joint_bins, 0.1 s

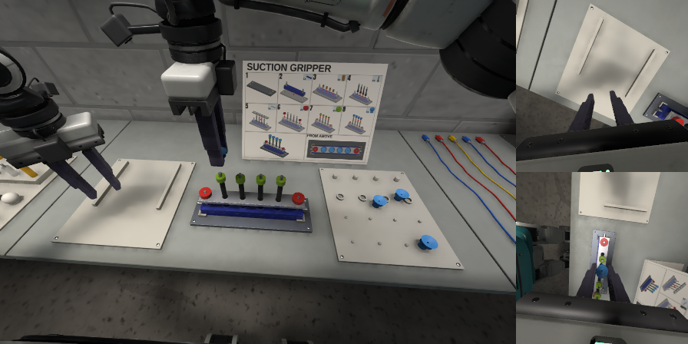R joints 113 -6 -89 70 -68 97 -11, 416 96 202, 0 -1 -100, 100 -3 0, 25. L joints 103 76 -94 112 96 -97 -109, 396 377 99, 0 0 -100, 57 -82 0, 38. Torso joints 334. Base. Head 3 47. Camera 149 5 444, 68 4 -74, 6 -100 0

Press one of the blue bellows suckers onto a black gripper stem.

126 128 127 130 126 125 127 31 128 128 128 128 128 128 128 76 128 128 128 128 128 128
